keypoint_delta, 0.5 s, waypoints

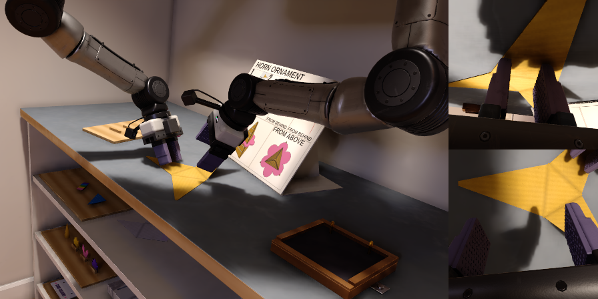R -10 283 859, -47 83 32, -12 -41 90, 78. L -102 358 996, 38 88 -28, 60 0 80, 26. Base. Camera 382, 3 31 95, 99 -11 0

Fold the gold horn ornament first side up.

R453512502595515487500543433 L501500500
